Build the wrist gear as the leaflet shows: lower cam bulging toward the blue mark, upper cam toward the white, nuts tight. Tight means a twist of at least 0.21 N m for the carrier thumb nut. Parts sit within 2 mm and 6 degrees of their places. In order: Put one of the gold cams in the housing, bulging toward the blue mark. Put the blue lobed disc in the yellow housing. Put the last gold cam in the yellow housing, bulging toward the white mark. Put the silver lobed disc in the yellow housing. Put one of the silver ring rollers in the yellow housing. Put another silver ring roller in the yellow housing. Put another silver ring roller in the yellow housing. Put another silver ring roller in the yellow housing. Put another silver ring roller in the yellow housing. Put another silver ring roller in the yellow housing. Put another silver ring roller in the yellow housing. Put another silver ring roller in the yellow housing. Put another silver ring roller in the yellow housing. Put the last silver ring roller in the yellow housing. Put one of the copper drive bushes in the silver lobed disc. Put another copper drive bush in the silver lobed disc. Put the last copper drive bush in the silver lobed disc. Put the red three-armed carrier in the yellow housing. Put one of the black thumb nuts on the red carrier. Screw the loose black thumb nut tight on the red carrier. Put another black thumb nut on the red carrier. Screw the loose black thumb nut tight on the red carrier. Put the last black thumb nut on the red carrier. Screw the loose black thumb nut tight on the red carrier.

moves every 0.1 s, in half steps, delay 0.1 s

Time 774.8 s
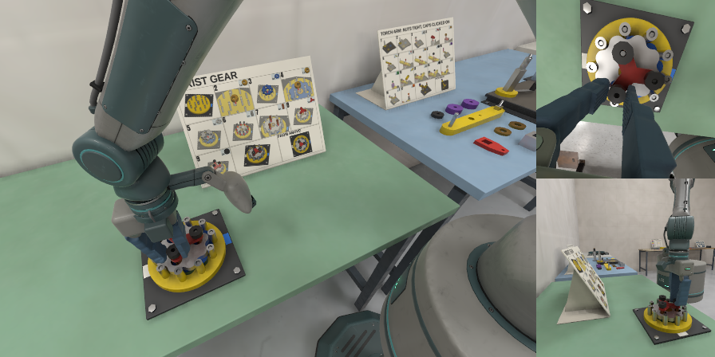C544 R453607312500600501598500519026e521478297

R500496485498616501500
R498496486499616503500
R494496487499616503500
R493496490499616503500
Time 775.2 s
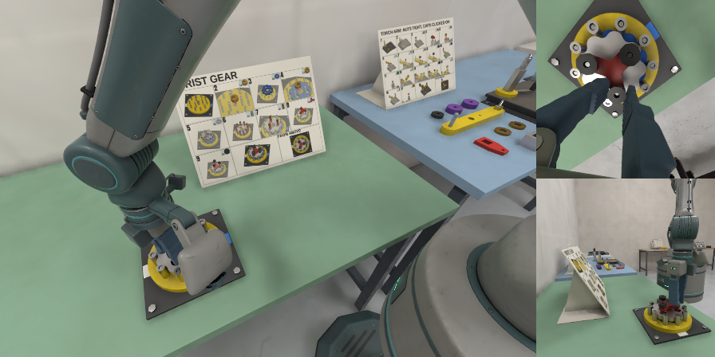C544 R452607309500600501576500436026e521478295

R489496493499616503500
R490496495499616503500
R489496497501616504500
R488494502501616502500
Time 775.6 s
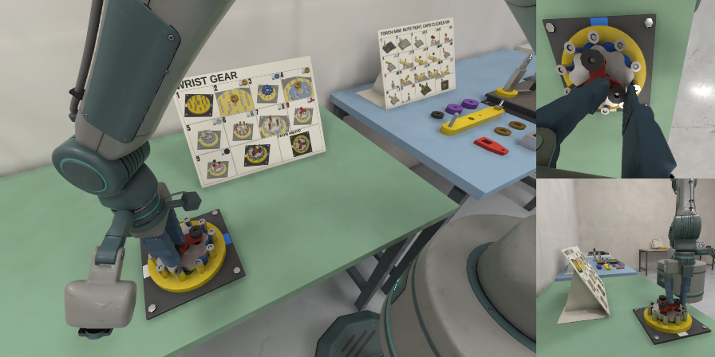C544 R450607308500600500498500400026e520480295

R489494504501616502500
R490494507501616502500
R492494509503616501500
R495494512503616501500
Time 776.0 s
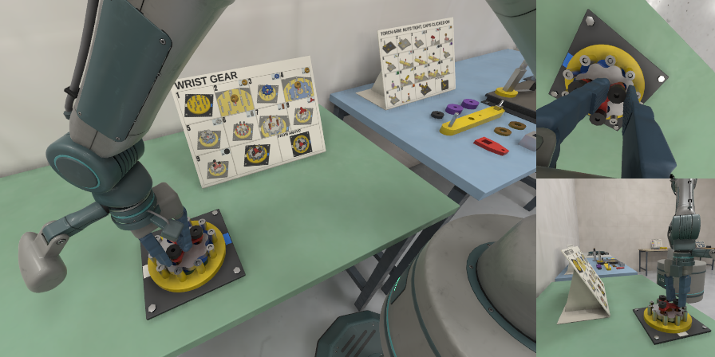C544 R447607309500600499421499438026e518481295

R498494513503616501500
R500494513503616501500
R504494513502616499500
R506494513502616499500
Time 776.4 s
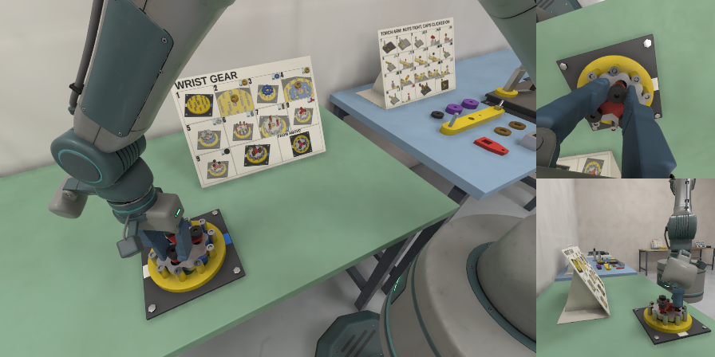C544 R446607312499600499402499522026e518482297

R510494512502616499500
R511494509502616499500
R514494506501618497500
R514494504499610498500
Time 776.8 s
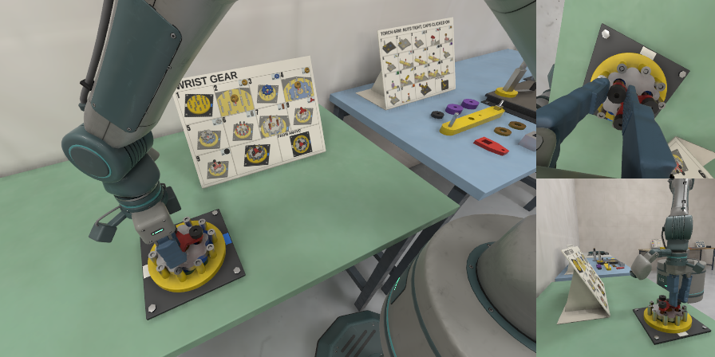C544 R448608314499600500456500590026e519481298

R511494501500566500500
R504494501500522500500
hold
hold
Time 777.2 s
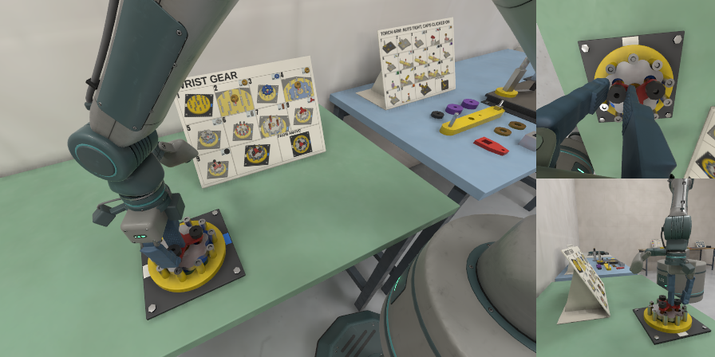C544 R449608314499600500495500600026e520480298

R502494499500500500514
R502494499500500500510
hold
hold
hold
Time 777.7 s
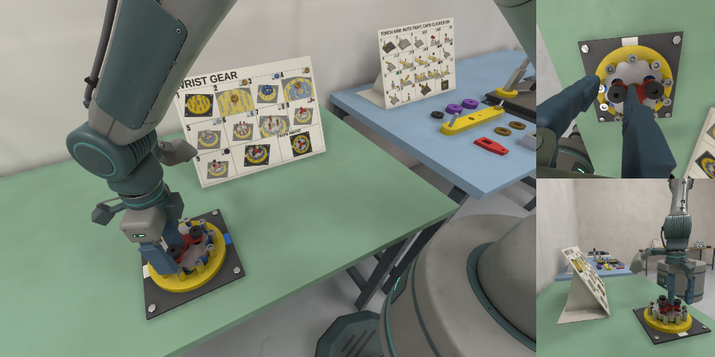C544 R449607314499600500495500600038e520480298

hold
hold
R505498503
R504498505500492500500
R497498503500452500500
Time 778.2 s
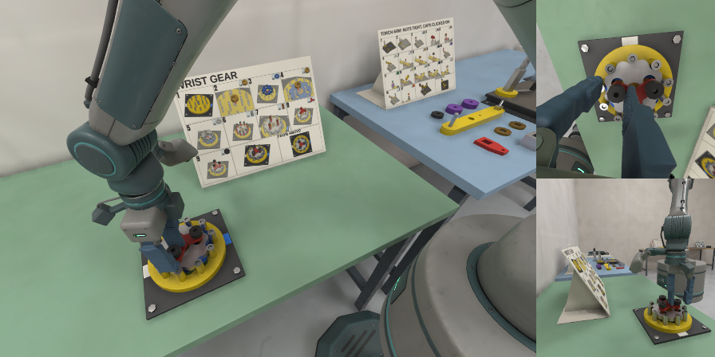C544 R449607315499600500494500600036e520480298

R489498497500408500500
R487498492500386500500
R490498488500382500500
R492496488500382500500
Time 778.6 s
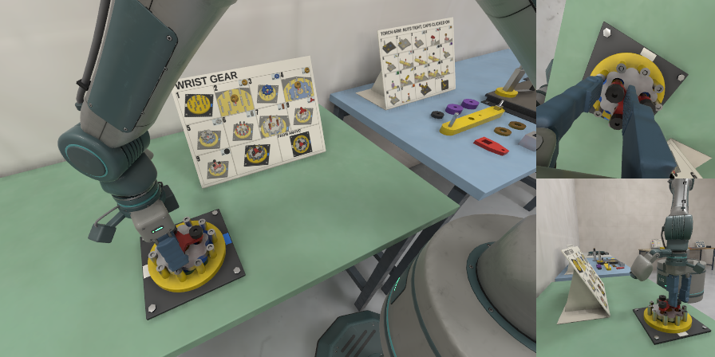C544 R447607314500600500432500573036e518482298

R495496485501384502500
R499498484499384503500
R503498484498384501500
R508496485500384500500
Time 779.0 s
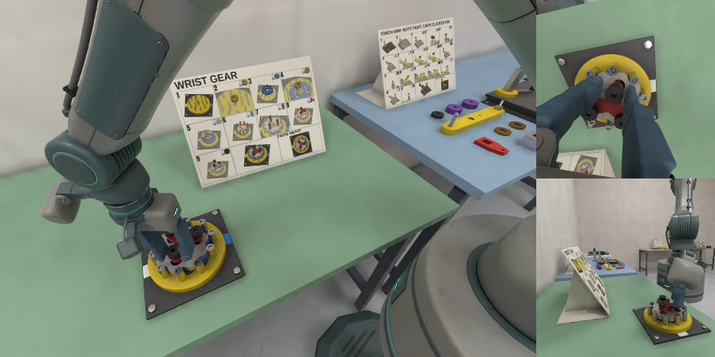C544 R445607311499600500400499493036e518482296

R510496484500384500500
R512496486498384501500
R515496489498384501500
R519498494500384500500
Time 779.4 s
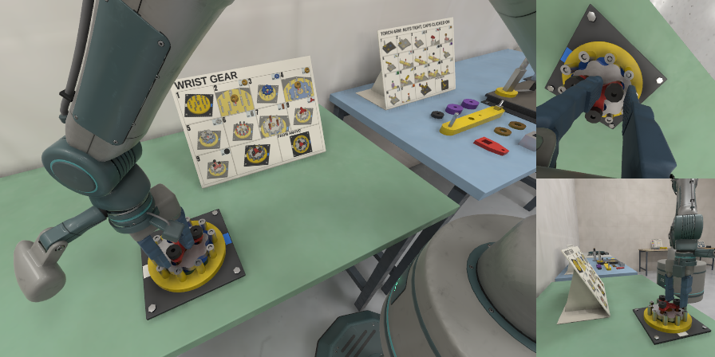C544 R447607308499600500442500418036e518481295

R520498496500384500500
R521498500499384498500
R518496505499384498500
R517496507500384500500
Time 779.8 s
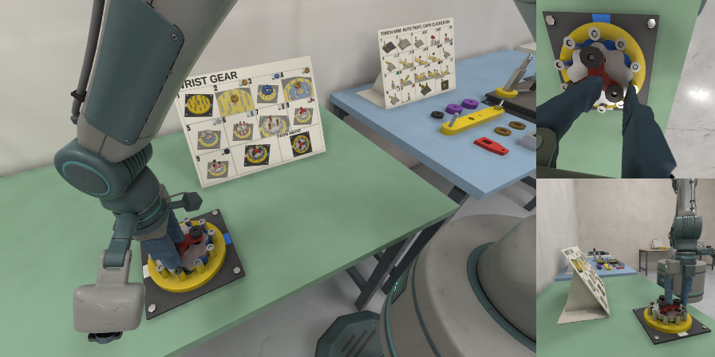C544 R451608307499600500527500404036e520479294

R516496510500384500500
R514496512500384500500
R511498513502384499500
R507498517502384499500
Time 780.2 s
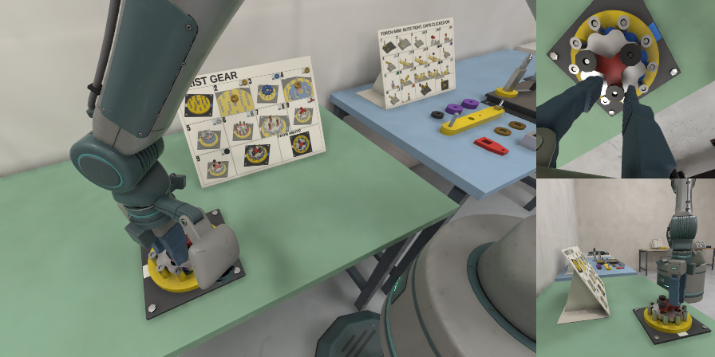C544 R454607309499600500592501460036e522478295

R504498518502384499500
R499498517500384500500
R496498514500384500500
R494496513502384499500
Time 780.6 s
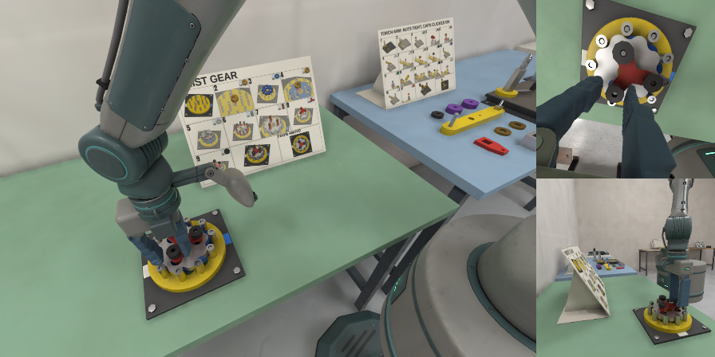C544 R453608313499600499589501546036e522478297

R491496511503392501500
R496496506501432502500
hold
R502496499500498500500
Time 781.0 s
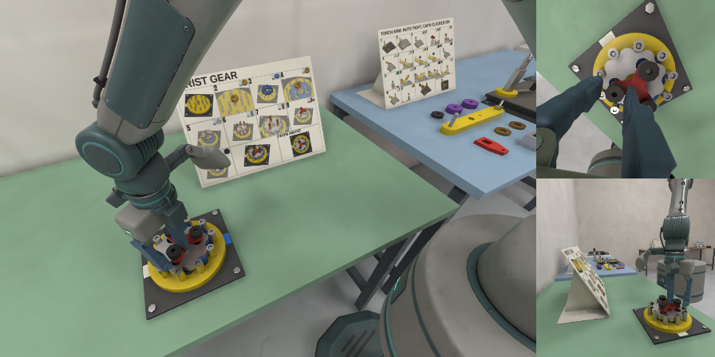C544 R452607315499600500544501590036e521479298

hold
hold
R501498497501502502481
R501498496
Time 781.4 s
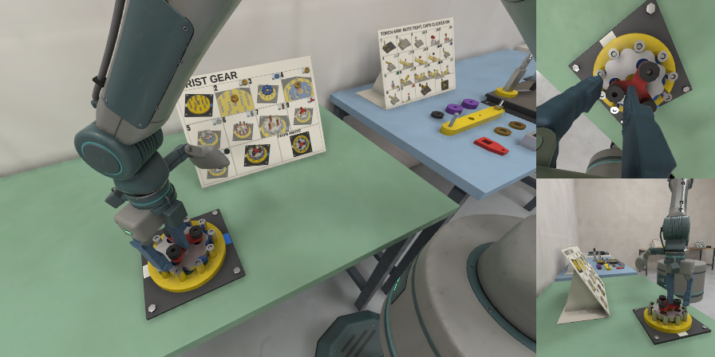C544 R451607315499600500544501590036e521479298

R501496496500500500500
R501496497500508500500
R507496496500548500500
R510496493500592500500
